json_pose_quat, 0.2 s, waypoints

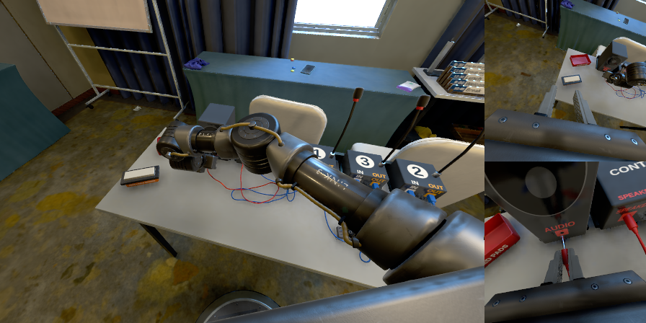R 652 37 50, 61 -28 -74, -42 -91 0, 12. L 434 455 388, 71 -24 -67, -31 -95 1, 33. Base. Head -9 48. Camera 128 -12 611, 66 -11 -74, -16 -99 0
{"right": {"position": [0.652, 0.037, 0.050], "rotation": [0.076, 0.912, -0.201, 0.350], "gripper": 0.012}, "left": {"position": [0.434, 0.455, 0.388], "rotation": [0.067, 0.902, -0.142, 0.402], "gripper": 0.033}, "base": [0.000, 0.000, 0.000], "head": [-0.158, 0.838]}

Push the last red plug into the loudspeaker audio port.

{"right": {"position": [0.663, 0.030, 0.050], "gripper": 0.000}, "head": [-0.156, 0.839]}
